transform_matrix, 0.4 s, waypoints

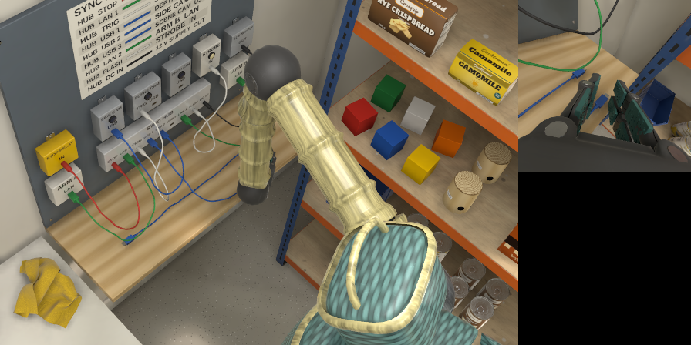R 651 -541 65, 38 -75 -54, -90 -45 0, 26. Base. Camera 41 466 1696, 30 -48 -82, -76 -65 11
matrix: 0.238 -0.895 0.376 0.651 -0.486 -0.446 -0.752 -0.541 0.841 -0.004 -0.542 0.065; gripper: 0.026
base: 0.000 0.000 0.000

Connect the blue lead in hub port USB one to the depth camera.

matrix: 0.012 -1.000 0.010 0.655 -0.458 -0.014 -0.889 -0.545 0.889 0.006 -0.458 0.047
